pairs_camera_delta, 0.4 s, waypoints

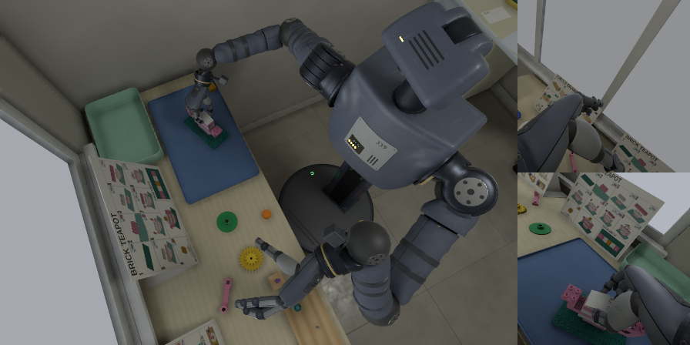R -206 -212 1193, 18 50 85, -69 68 -26, 15, tips 16 26 124, 16 66 125, 6 45 62, -10 43 56, -22 41 51. L -14 192 588, -84 -8 54, 29 -91 31, 96, tips 15 12 123, 21 -106 124, 4 -106 125, -13 -107 122, -28 -104 102. Base. Camera 1160, 0 -36 -93

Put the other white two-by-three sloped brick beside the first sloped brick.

R: position x=+0 y=-1 z=+0 rotation rx=+0.2 ry=+0.4 rz=-0.1 grip=-14 thumb thumb_x=+0 thumb_y=+3 thumb_z=+0 index index_x=+0 index_y=-2 index_z=+0 middle middle_x=+0 middle_y=+0 middle_z=+0 ring ring_x=+0 ring_y=+0 ring_z=+0 little little_x=+1 little_y=-1 little_z=+1 | L: position x=-3 y=+0 z=+1 rotation rx=+0.0 ry=+0.1 rz=+0.0 | base forward=+0 left=+0 turn_left=+0.0
